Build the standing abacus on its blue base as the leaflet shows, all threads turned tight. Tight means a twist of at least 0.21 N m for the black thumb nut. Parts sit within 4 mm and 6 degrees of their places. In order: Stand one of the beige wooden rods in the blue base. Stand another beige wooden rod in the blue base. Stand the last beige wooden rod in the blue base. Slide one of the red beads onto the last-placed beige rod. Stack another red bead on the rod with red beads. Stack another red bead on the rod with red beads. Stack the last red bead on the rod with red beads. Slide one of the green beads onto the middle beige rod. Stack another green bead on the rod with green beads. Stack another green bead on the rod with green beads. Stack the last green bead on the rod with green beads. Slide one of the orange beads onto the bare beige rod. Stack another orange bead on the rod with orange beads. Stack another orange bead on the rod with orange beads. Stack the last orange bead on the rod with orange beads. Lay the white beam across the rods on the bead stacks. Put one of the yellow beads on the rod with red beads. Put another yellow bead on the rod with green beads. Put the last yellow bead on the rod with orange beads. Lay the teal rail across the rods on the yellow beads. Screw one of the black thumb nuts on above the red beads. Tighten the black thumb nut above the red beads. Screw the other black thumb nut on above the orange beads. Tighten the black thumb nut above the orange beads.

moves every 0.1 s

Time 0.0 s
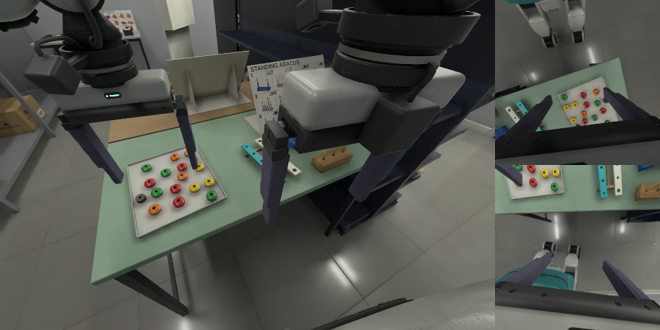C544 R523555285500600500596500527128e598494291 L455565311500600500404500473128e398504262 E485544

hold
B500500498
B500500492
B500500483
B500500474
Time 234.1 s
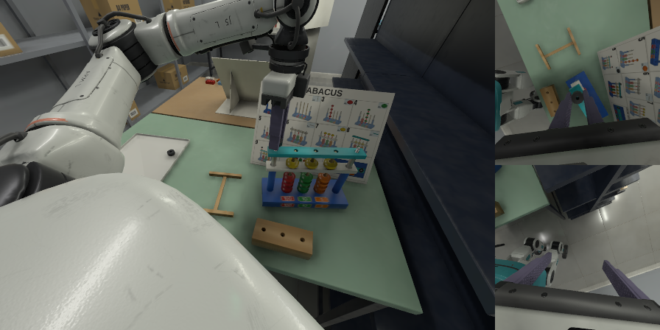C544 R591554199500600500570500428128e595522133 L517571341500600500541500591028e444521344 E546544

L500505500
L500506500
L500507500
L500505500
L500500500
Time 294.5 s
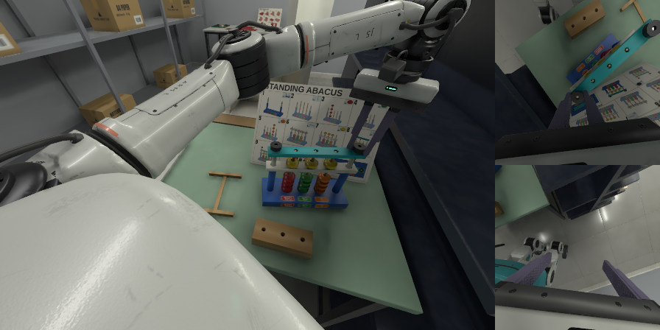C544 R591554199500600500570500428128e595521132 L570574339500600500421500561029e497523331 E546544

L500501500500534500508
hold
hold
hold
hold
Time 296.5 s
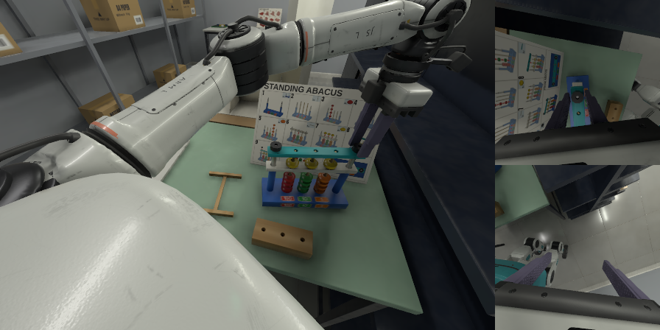C544 R591554199500600500570500428128e595521132 L569574339500600501505501400037e496521331 E546544

L500500500500442500500
L500500500500442500500
L500500500500442499500
L500500500500442499500
L500500500499442500500
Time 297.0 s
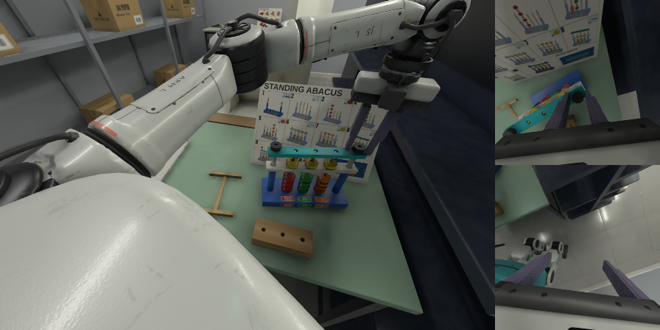C544 R591554199500600500570500428128e595521132 L569574339500600501595500470037e496520331 E546544

L500500500499442500500
L500500500500442500500
L500500500500442500500
L500500500500442500500
L500500500500446500463e500494499
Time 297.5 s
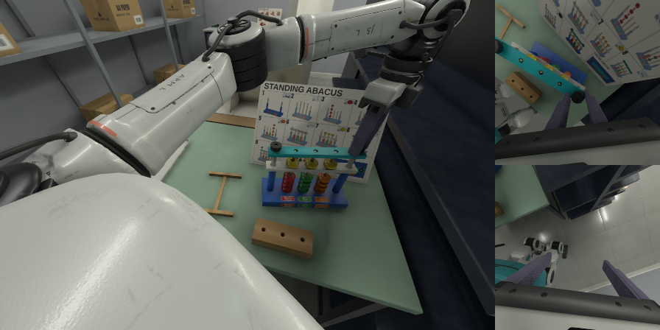C544 R591554199500600500570500428128e595521132 L569574339500600500570500572037e496520331 E546544

L500500500500467500500
L500500500500489500500
L500500500
hold
L500500500500500500500
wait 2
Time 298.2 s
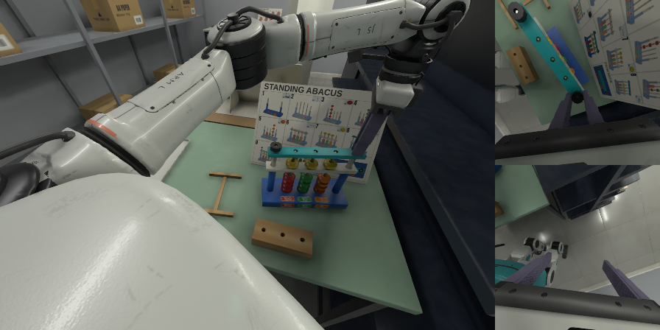C544 R591555199500600500570500428128e595521132 L569574339500600500546500589028e496519331 E546544

L500500500500523500500
L500500500500546500500
L500500500500554500500
L500500500500554500500
L500500500500554500500
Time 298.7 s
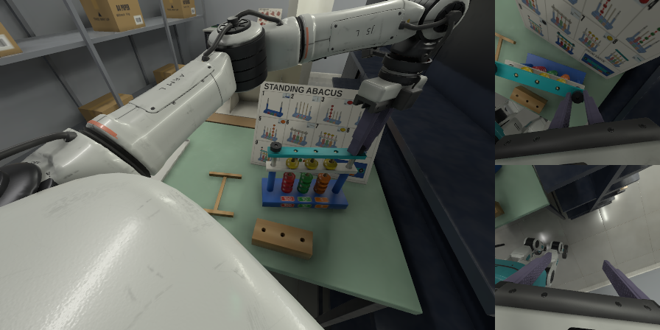C544 R591555199500600500570500428128e595521132 L569574339500600500594500534028e496520331 E546544

L500500500500555500500
L500500500500555500500
L500500500501554500500
L500500500501554500500
L500500500500555500500
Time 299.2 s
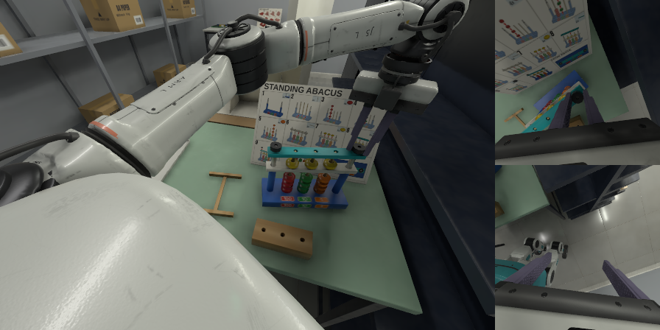C544 R591555199500600500570500428128e595521132 L570574339501600500577500436028e496521331 E546544

L500500500500555501500
L499500500500554501500
L499500500501554500500
L499500500501555500500
L499500500501555501500
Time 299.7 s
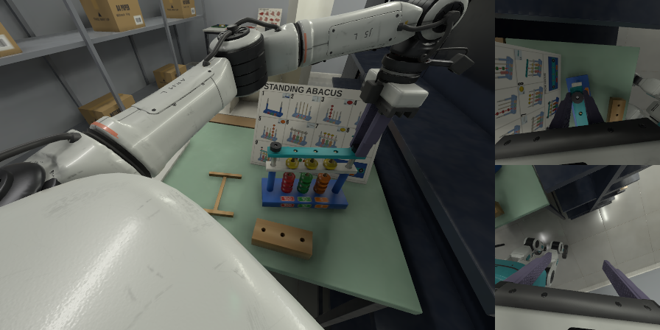C544 R591555199500600500570500428128e595521132 L569574339501600500484500401028e496522332 E546544

L500500500501554501500
L500500500501554500500
L500500500500552500500
L500500500500539500500
L500500500501525500500
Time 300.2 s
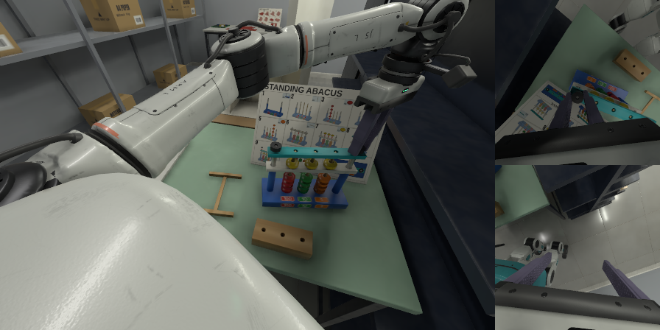C544 R591555199500600500570500428128e595521132 L570574339500600500413500450028e496523331 E546544

L500500500501518500500
L500500500500516500500
L500500500500516500500
L500500500500517500500
L500500500500517500500
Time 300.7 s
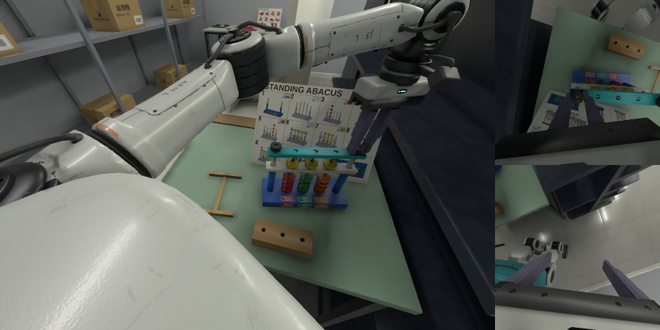C544 R591555199500600500570500428128e595521132 L570575339500600500401500485028e496523331 E546544

L500500500500517500500
L500500500500517500500
L500500500500517500500
L500500500500517500500
L500500500500516500500
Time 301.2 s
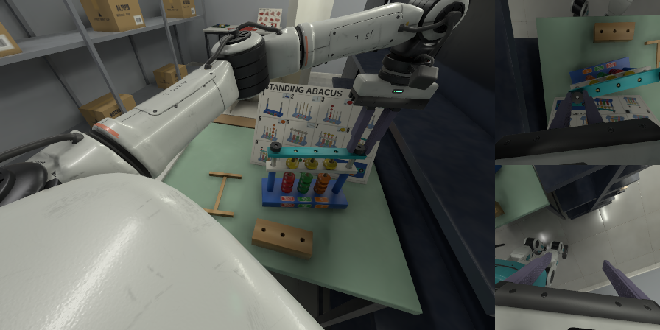C544 R591555199500600500570500428128e595521132 L570575339500600500401500517027e496523331 E546544

L500500500500510500500
hold
L500500500500502500500
hold
hold
L500500500500501500513
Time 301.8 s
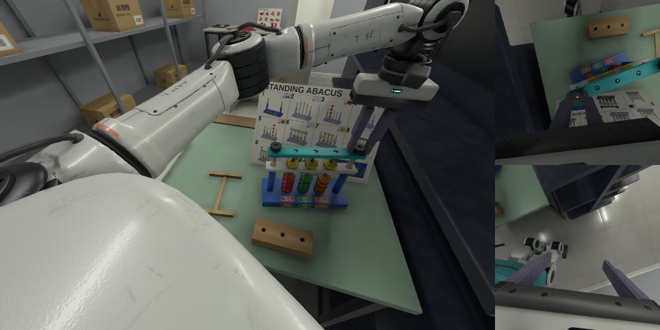C544 R591555199500600500570500428128e595521132 L570575339500600500403500525027e496523331 E546544

hold
hold
hold
hold
hold
L494483500
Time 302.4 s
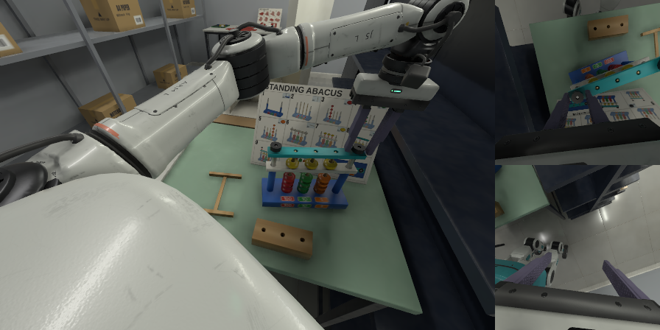C544 R591555199500600500570500428128e595521132 L569574339500600500403500526040e496523331 E546544

L485467500
L468471499e470482513
L453485499500500500500e453486521
L446494500e445491521
L444498499e444492516
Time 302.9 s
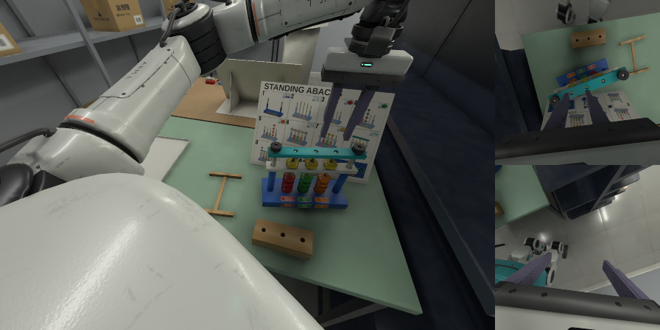C544 R591555199500600500570500428128e595521132 L548563339501600501403501526040e478516339 E546544

L444499497e446497512
L445499497e448503509
L445499499
L444499499
L444499498
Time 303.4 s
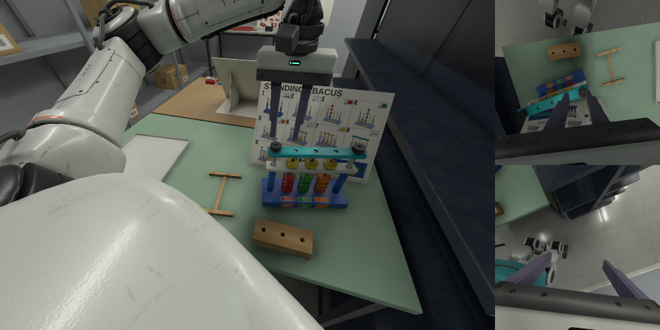C544 R591555199500600500570500428128e595521132 L517562338501600501403501526040e448517343 E546544

L444499498
L444498498
L447499499
L457499499
L469499499
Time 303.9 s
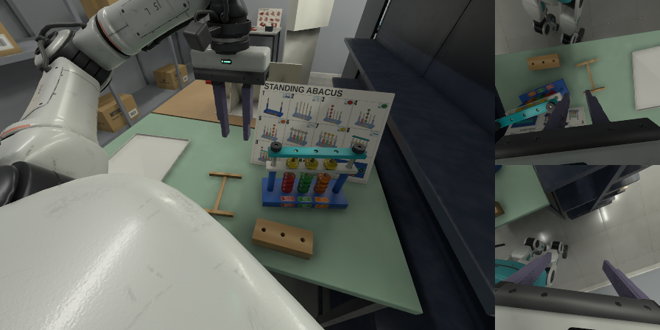C544 R591554199500600500570500428128e595521132 L491562337501600500403501526040e423524338 E546544

L484500500
L495500500500500501500
hold
hold
hold
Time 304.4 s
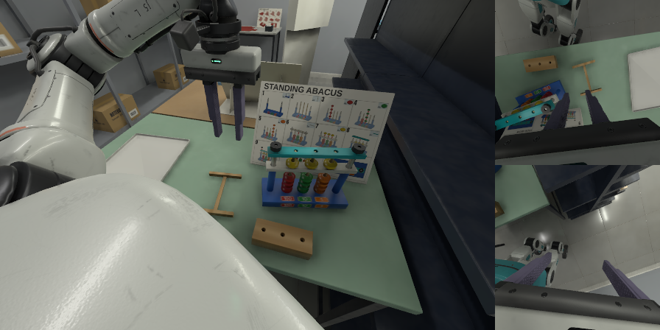C544 R591555199500600500570500428128e595521132 L488561337500600500403500526040e419525337 E546544

hold
hold
hold
hold
hold
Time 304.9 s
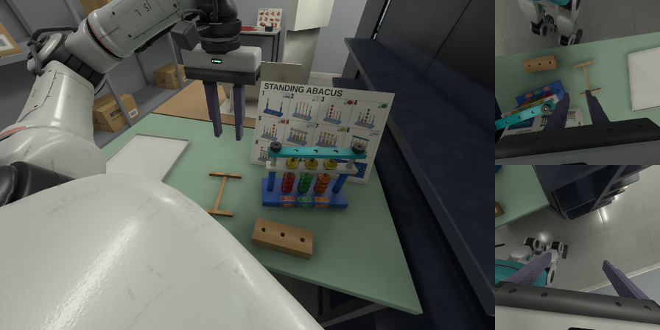C544 R591555199500600500570500428128e595521132 L488562337500600500403500526040e420525337 E546544

done
